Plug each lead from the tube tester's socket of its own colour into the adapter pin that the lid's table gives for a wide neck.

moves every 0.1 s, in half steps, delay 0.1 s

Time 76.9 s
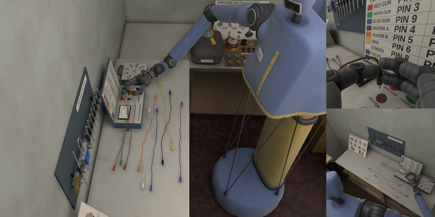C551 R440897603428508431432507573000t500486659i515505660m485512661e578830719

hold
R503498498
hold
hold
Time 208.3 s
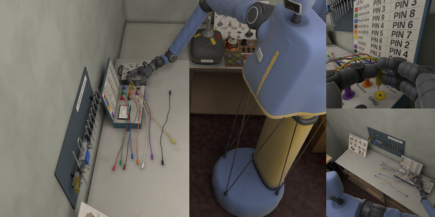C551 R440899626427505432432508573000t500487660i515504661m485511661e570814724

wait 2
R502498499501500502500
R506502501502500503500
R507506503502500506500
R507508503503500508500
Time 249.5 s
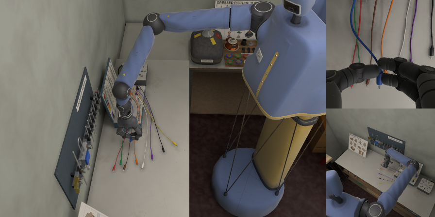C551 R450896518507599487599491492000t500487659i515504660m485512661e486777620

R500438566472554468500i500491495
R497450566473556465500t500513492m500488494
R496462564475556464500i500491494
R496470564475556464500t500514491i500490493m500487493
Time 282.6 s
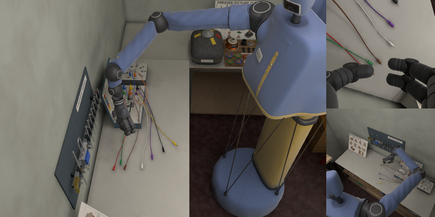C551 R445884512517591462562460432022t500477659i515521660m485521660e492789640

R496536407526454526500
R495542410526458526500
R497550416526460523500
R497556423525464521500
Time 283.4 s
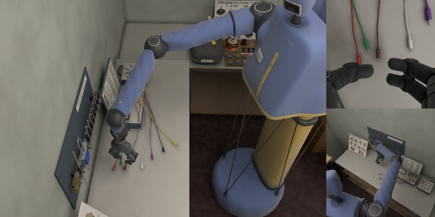C551 R442905483500600499596500471022t500477659i515521660m485521660e489781577

R503516500501500502500
hold
hold
R505498497
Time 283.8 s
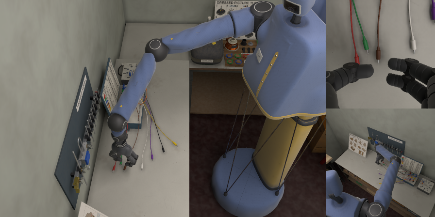C551 R442908483499600499596501472022t500477659i515521660m485521660e490783574

hold
hold
R504498499
hold
hold
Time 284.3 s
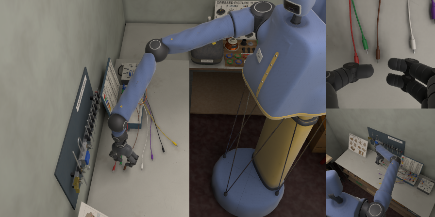C551 R442908483499600499596501471022t500477659i515521660m485521660e490784574

R503506505501500504500t500501500i500499500m500499500
R503514510502498506500
R502526516503498510500t500503499i500498499m500498499
R501534519504498517500t500501500i500499500m500499500
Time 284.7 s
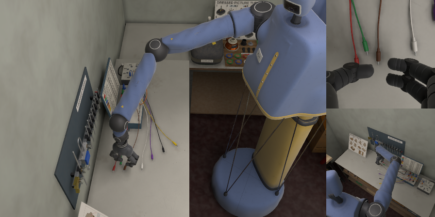C551 R442910484497600500596503472021t500477659i515521660m485521660e490784575

R503542518507496520500t500502499i500498499m500498499
R504540512507496520500t500499500i500500501m500500501
R505536507506496518500t500502499i500499500m500499500
R503532505505496514500t500499501i500501501m500501501
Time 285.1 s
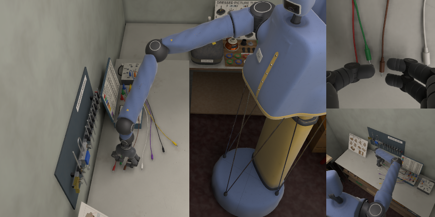C551 R441918488484599504595516475018t500479658i515519659m485519659e490788577

R504524499t500501500i500499500m500499500
R503516500t500500501
R502508499
R502500499
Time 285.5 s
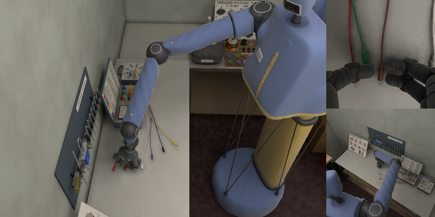C551 R442924488479598505595522477017t500479658i515519660m485519660e491791576

hold
hold
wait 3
R500496500
hold
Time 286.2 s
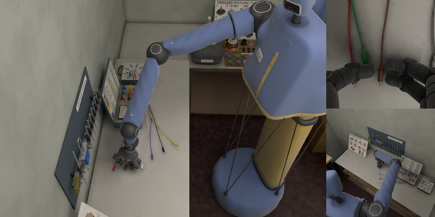C551 R441925488479598505595522477017t500479659i515519660m485519660e491791576

hold
hold
R504498499
R508500497
R508502497
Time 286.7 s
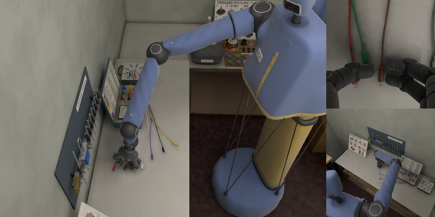C551 R441925488479598505595522477017t500479659i515519660m485519660e491791576

R505504497
R502504499
R502504499
R503504500
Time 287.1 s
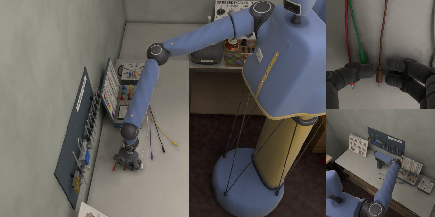C551 R442926488479598505595522477017t500479659i515519660m485519660e492792576

R503506500
R502506499
R502496499
Ri500501501m500501501
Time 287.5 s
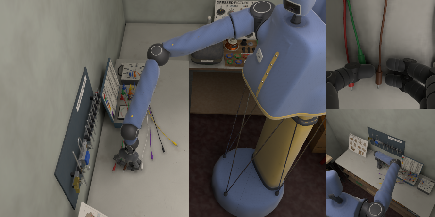C551 R442927488479598505595522477016t500479659i515518659m485518659e492793575

hold
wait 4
R503500500
Rt500505500i500496500m500496500
Ri500495500m500495500
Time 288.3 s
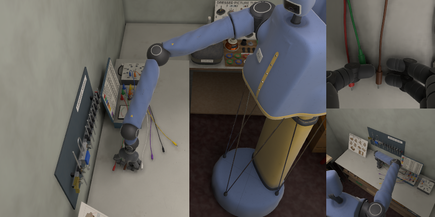C551 R442927488479598505595522477017t500479659i515519660m485519660e492793576

Rt500505500i500495500m500495500
Rt500504500i500495500m500495500
R503498498t500504500i500495500m500495500
Rt500504500i500495500m500495500
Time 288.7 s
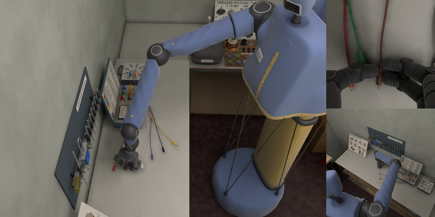C551 R442927488479598505595522477005t500485659i515513660m485513660e492793576

Rt500499499i500495500m500501500
R502498499t500503498i500498499m500497499
Rt500509494i500494496m500492496
Rt500515491i500491494m500488494
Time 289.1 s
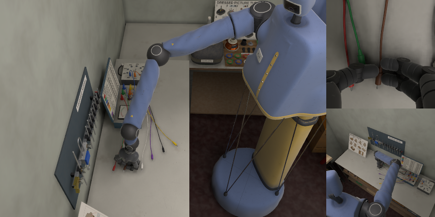C551 R442927488479598505595522477002t500486659i515509660m485512660e492793576

Rt500516490i500490494m500487493
hold
Rt500514491i500493496m500487494
R503492500t500511493i500496498m500490496
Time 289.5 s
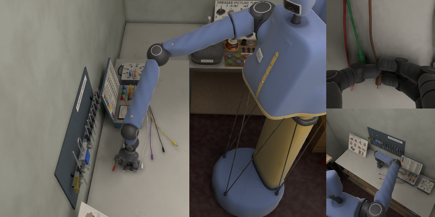C551 R442927488479598505595522477000t500487659i515505658m485511660e492793576

R503486500t500508495i500499499m500492497
R502478499
R503474498i500498499
R503470498
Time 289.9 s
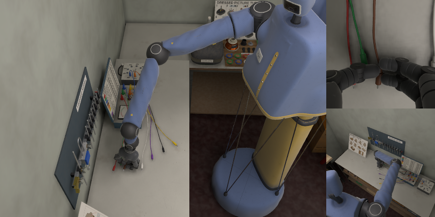C551 R442924488478598505595522476000t500487660i515506658m485511660e491792576

R502472499501500502500
R502480499
hold
hold
